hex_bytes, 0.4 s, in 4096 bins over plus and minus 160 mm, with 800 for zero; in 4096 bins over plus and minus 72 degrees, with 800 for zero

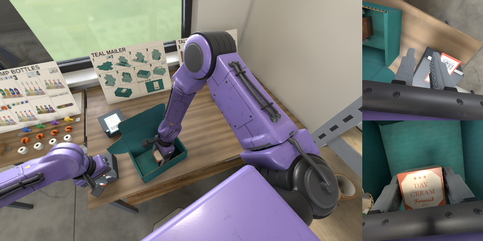R -104 706 290, -29 94 -19, -55 0 83, 70. L -268 587 166, 14 99 9, -82 17 -54, 28. Base. Head -32 54. Camera 739, 0 81 58, 100 0 0

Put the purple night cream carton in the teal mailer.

8867BD42480F7E7792423800800800800800800B38800800800800800
